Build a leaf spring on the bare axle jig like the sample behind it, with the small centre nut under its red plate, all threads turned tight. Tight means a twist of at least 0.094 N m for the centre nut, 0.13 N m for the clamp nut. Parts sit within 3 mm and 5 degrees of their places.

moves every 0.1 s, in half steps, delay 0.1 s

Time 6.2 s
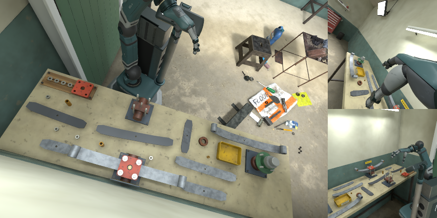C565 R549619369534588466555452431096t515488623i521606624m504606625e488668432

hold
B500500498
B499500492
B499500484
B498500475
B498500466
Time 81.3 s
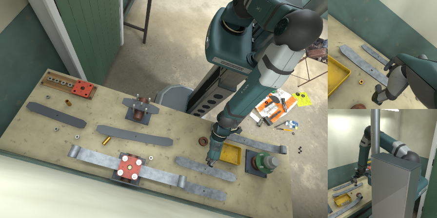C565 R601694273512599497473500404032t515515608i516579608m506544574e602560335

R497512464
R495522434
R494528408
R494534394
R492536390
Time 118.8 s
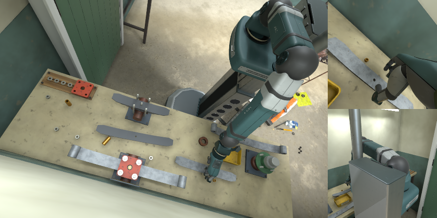C565 R602707257500600500473500404031t516515608i516579608m506543574e618577326

R516534496502498500500
R514538496502498500500
R510532498500498500500
R504526500t501503499i501495500
R502522502t501504499
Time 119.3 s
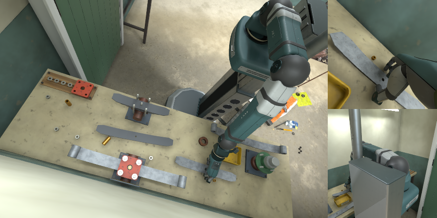C565 R605716256501600500474501403031t516515608i516579608m506543574e619584324

R500518500
R502516502t500498500i500495500
Ri500495500
Rt500504499i500497499
Rt501513497i501490496m500500497
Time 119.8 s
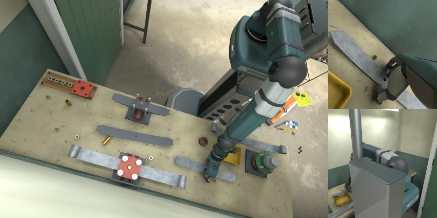C565 R605717256501600500474500403027t516516607i517573607m506543574e619587324

Rt502521494i503483493
Rt502522494i503480492m500500497
Rm500500497
R500508500m500500497
R500502500m500500497
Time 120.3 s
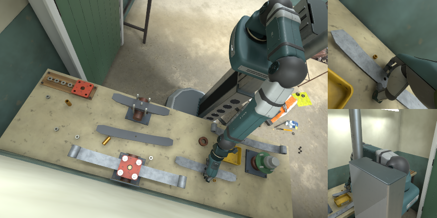C565 R605717256501600500474500403025t516519606i516574607m506543570e619587324

R500496500
R500488500i504480491m500500497
R498480496
R496476490t502522491m500500497
R494482480
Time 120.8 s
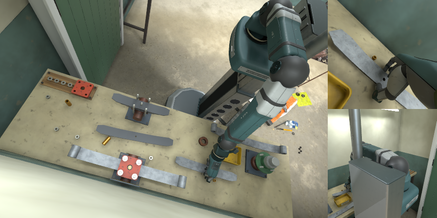C565 R605715256501600501474501403025t516519608i518573608m506544566e619585324

R492486472
R491492470m500501498
R494500476t501517493i502485493m500501499
R496506488t500506498i500494498
R498508496t500499500i500501500m500499501
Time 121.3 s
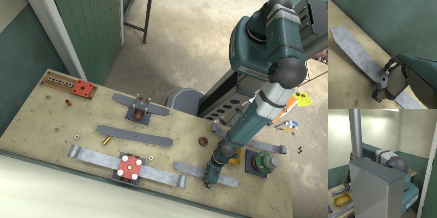C565 R603715249501600501474501403025t517519609i518573608m506544563e619587324

R498504498t499497500i500503500
Rt500495500i500506500
R498506502t498495500i499506500m500500505
R494506504t499498499i499503500m500500506
R492506504500502500500t500501499i499501500m500500506
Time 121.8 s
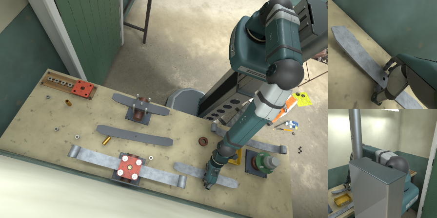C565 R603716249500600500474500403033t516513608i517579608m506543567e619589324

R490506504t500502499m500500505
R490506502m500500504
R492504502498502500500
R494502502i499500500
R498502502500500500500
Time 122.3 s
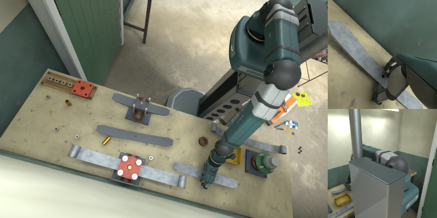C565 R601717249500600500473500404031t516515607i516579608m506543574e618590324

hold
hold
R500502502t501505499i501495500
R500504502
Ri501495500
Rt499500500i500499500
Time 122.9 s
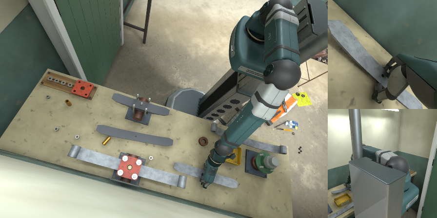C565 R601717250500600500473500404026t517518606i516576607m506543574e617590324

Rt500508499i501492498m500500499
R502502502t501516496i502485495m500500497
R502498502t502522494i503480492
R500492502m500500497
R500482500t503521493i504480492m500500497
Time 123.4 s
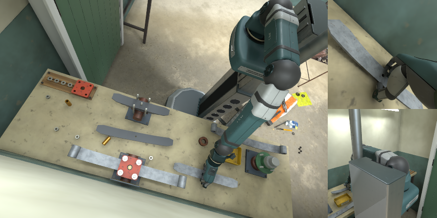C565 R601717250500600500473500404023t516521606i516574607m506543571e617590324

R500474500m500500497
R500470498t502521492m500500497
R500472500
R500480500i502479491m500500497
hold
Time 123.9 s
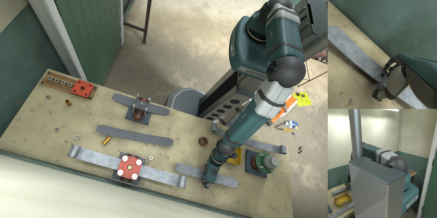C565 R601713250500600500473500404023t516521607i518574608m506543567e617586324

R500494500
Rm500501498
hold
hold
R502504500
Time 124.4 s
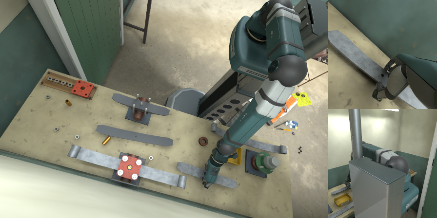C565 R600712250500600500473500404023t516521607i516574607m507544563e617585325

R502512502
R502516502
R500518500t502516495i503484494
R500514500t501505499i501494499
R500510502t500499500i500501500
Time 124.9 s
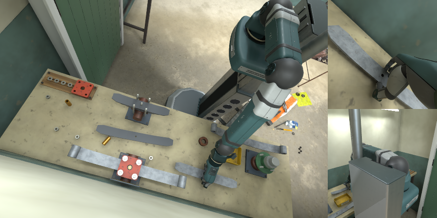C565 R601716250500600500473500404023t516521607i516574607m507544563e617589324

R502504502t498497500i500503500
Rt498496500i499504501
R500504502t499497500
hold
Rt500499500i499503501
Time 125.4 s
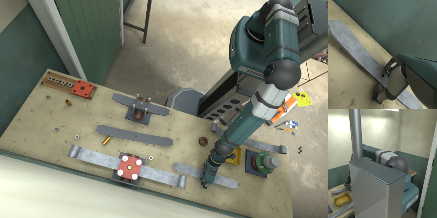C565 R601717249500600499473499404030t515516607i516577608m507544563e617590324

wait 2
R504504500t501503500i500496500m500499511
R506504498t501505500
hold
Rt501501500i500499500
R502504502t501508498i501492497m500500499
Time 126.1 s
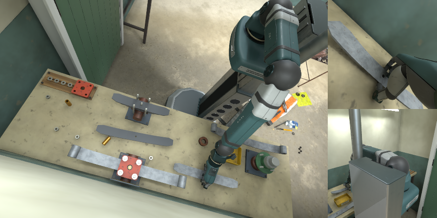C565 R601717249500600499473500404026t515519607i516576608m507543574e618590324

Rt502516495i503484494m500500497
R502500502t502521493i504479491
R500492502m500500497
R500484500i503479492m500500497
R500474500t502520493m500500497
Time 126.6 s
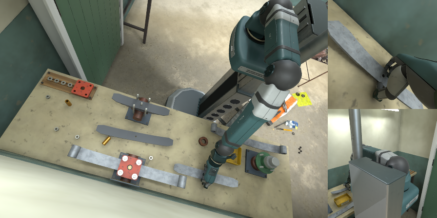C565 R602717249501600500473500404023t516521607i517574607m507543570e618590324

R500470500m500500497
R500476500
R500480500m500500497
hold
R500492500m500500497
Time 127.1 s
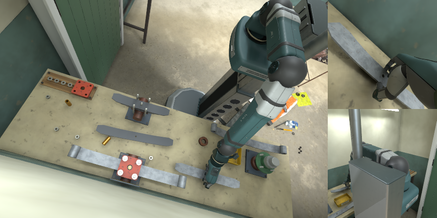C565 R602712249501600500473500404023t516521607i516574608m507543566e618586324

hold
hold
R500486500m500502499
R500476502
R502462510
R504452522
